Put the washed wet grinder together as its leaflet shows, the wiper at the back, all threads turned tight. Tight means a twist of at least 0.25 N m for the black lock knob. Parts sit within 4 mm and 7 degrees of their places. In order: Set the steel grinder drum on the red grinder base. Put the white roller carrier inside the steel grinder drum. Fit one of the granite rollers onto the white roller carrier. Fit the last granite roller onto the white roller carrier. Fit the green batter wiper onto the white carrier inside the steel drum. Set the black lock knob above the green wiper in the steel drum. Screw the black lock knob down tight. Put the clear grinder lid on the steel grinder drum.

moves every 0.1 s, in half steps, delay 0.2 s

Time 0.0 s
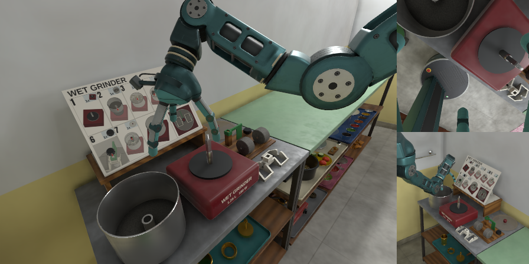C529 R484556350490599506565502576148t500416653i573542653m427542653e555528333

hold
R498504500502492502500t500506500i495497500m505497500
R492510497505478507500t500512500i490494500m510494500
R489516494508462511500t500511500i490494500m510494500
R483522491514448514500t500509500i491495500m509495500
R481526491518438515500t500506500i491495500m509495500
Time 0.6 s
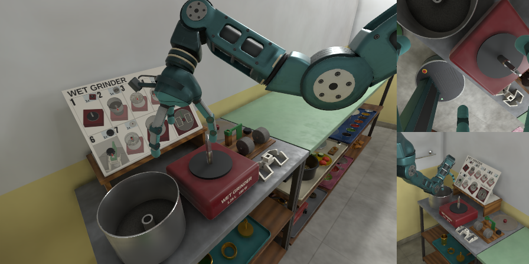C529 R482558349485599508554502584130t500427653i563537653m437537653e555528333

R480528489520434515500t500505500i491495500m509495500
R479528491524434516500t500505500i491495500m509495500
R477528490528436517500t500507500i491495500m509495500
R480528489530436515500t500508500i491495500m509495500
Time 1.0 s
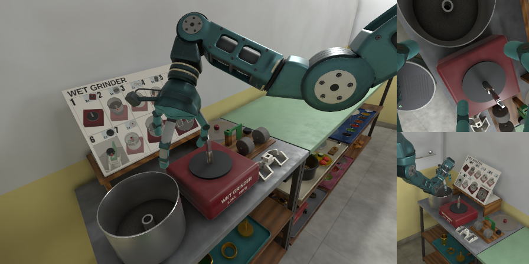C529 R478564347470595511512492599109t500434653i553531653m447531653e554528332

R480528489532436513500t500508500i490494500m510494500
R482526489535438512500t500508500i490494500m510494500
R482522489537440510500t500508500i490494500m510494500
R486520490537440508500t500508500i495497500m505497500
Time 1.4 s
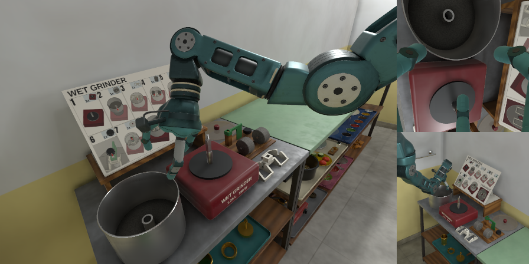C529 R473569345455588515470469590085t500444653i542524653m458524653e553529329

R490518488539440506500t500509500i495497500m505497500
R494514489542440503500t500512500i496498500
R496510487544442501500t500504499i493496498m507496498
R498508488545444499500t500515496i478488492m522487492
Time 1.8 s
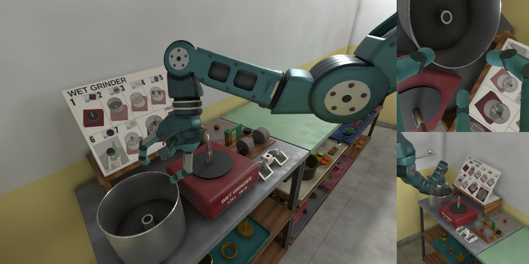C529 R471573343444581517440446559067t500455653i535520653m465520653e554530324

R498508486547444500500t500503500i501500500m501500500
R500508486547444496500t500510498i493496498m507496498
R502508486548446494500t500497501i511506503m489506503
R502506486548448492500t500497501i507504502
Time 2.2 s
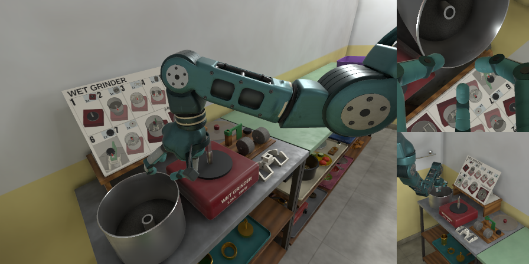C529 R470575341438576518424435511047t500465651i526515651m474515651e556534318

R505508485548448490500
R505508485549448488500
R503508484549450486500
R503506484549450486500
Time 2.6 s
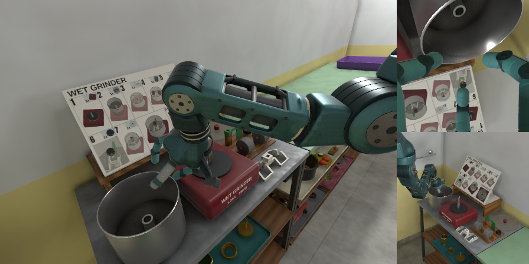C529 R471576338436574520426446461059t500462652i533519653m467519652e559537312

R503510484547450483500
R503508484548450481500
R503508482548450480500
R503508480548450480500
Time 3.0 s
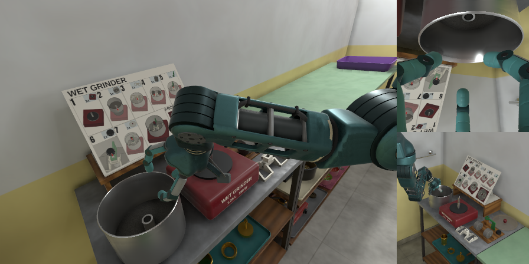C529 R471578335437574522442474423060t500462652i533519653m467519652e563540307

R503510480546452477500
R501510480546452477500
R499508480547452475500
R501508480545452475500
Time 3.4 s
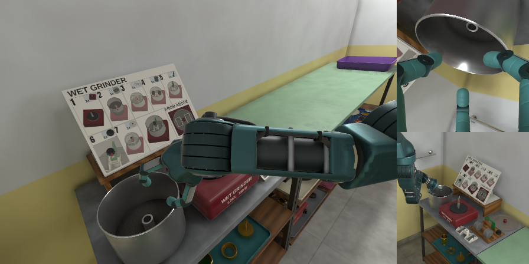C529 R472579331441576526472511405060t500462652i533519653m467519652e567542303

R502508478543450473500
R502510478543450471500
R500508478541450470500
R499508480539452470500
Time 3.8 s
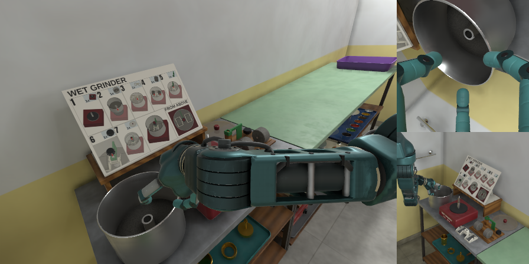C529 R472581326446579530511542410060t500462652i533519653m467519652e570544301

R502508478537452470500
R501508480535456471500
R501508484529462474500
R500516488521472481500
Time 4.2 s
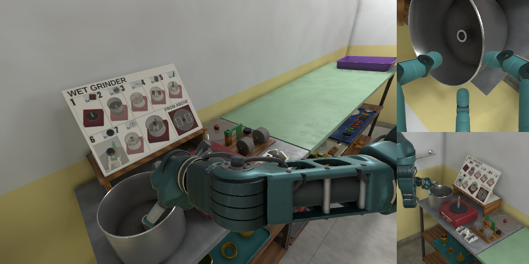C529 R472583322453581535549557434060t500462652i533519653m467519652e573546300

R501524494512482490500
R501524496
hold
R500502500500500500500
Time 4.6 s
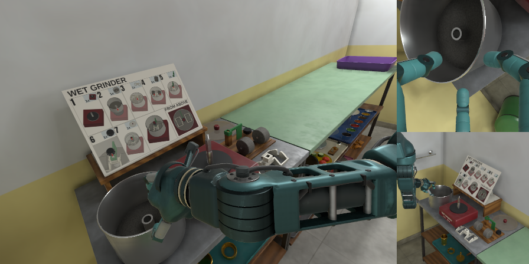C529 R472587320455581537563558448060t500462652i533519653m467519652e574546300

hold
Ri499500500
R500510500t500505500i495497500m504498500
R500528500
R500550500t500505500i495497500
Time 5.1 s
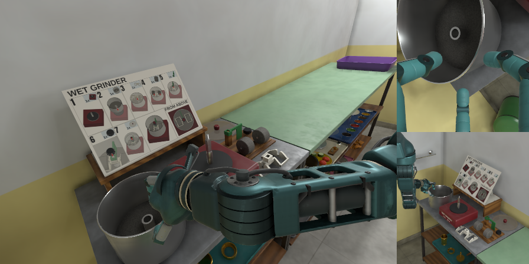C529 R472588320455581537563558448058t500463652i532518653m468519652e574546300

R500566500t500505500i495497500m503498500
R502568500t500505500i495497500m503498500
R500562500t500505500i495497500m503498501
R500548500t500505500i495497500m503498500
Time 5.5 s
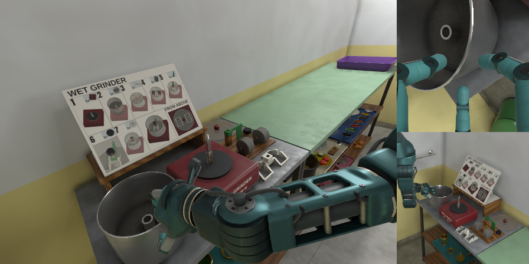C529 R472600320455581537563558448045t500470652i525515653m472516652e572545299

R500538500t500505500i495497500m504498500
R500522500t500505500i495497500m504497500
Rt500505500i495497500m504498500
Rt500499500i495497500m504498500
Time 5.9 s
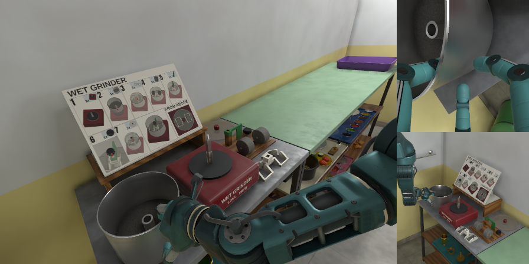C529 R472608320455581537563558449033t500476652i520511653m476514652e568543299

R502500500t500499500i495497500m504498500
Ri495497500m504498500
Ri495497500m504498500
Ri495497500m504498500
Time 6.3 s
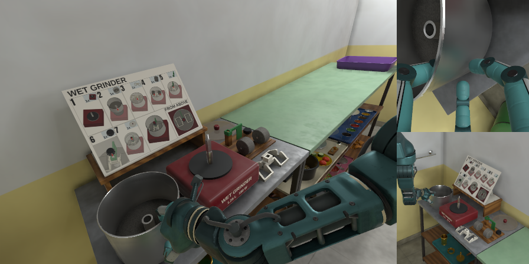C529 R472608320455581537563558448025t500476653i514508653m480511652e568543299

Ri495497500m504498500
Ri495497500m504498500
Ri494497499m504497500
Rm504497500
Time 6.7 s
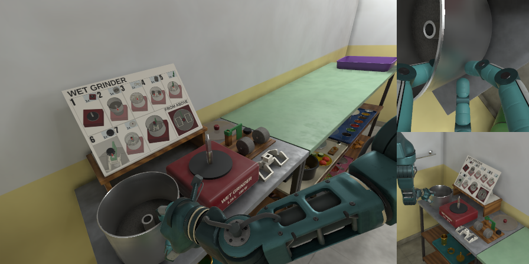C529 R472608320455581537563558448019t500475653i509505654m485509653e568543299

Rm505497500
Rm505497500
Rm505497500
Rm505497500
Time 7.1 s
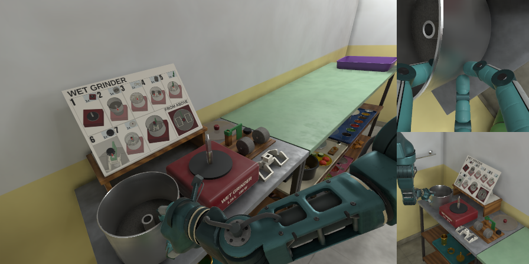C529 R473608320456582537563558448014t500475653i508505654m490506653e568543299

Ri497498498m501499499
Rt500515494i481489487m517490488
Rt500528486i468481472m530482473
Rt500534479i461477459m537478461
Rm536479463
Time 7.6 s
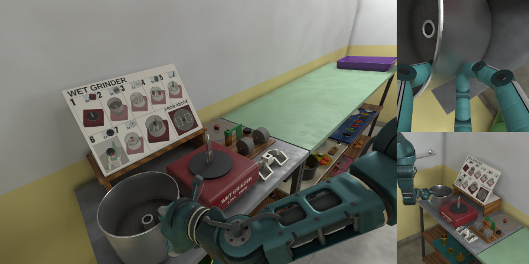C529 R473608320456582537563557448006t500479651i505503652m494503651e568543299

R498498502501500504500t500530481i462478460m535480464
R500498502506500511500t500530482m534480465
R500496502515500521500
R500488500519500521500
